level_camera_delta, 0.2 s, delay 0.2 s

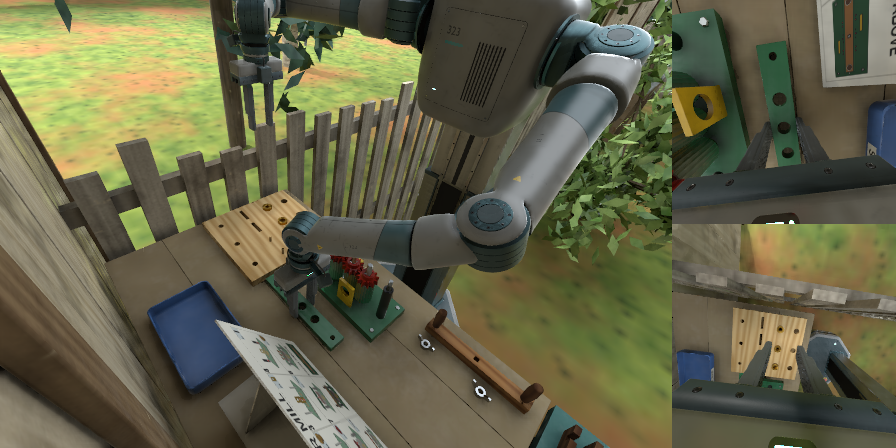R -183 388 862, 0 100 0, 73 0 68, 45. L -27 691 461, 0 100 0, -72 0 -69, 44. Base. Camera 683, 6 66 75, 100 -9 0

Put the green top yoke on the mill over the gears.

R500500500 L500458499500500500490 B500500500
